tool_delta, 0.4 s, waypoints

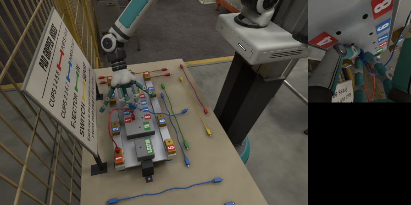R -90 557 506, 25 78 -57, 29 -63 -72, 13, tips 0 -12 146, 113 -37 129, 11 11 147, -11 11 147, -111 -36 130. Base. Camera 668, 1 73 69, 100 -1 0

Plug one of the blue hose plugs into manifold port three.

R500498501500500500487t500499501i497500503m496499499r503499499l499499499 B500500500
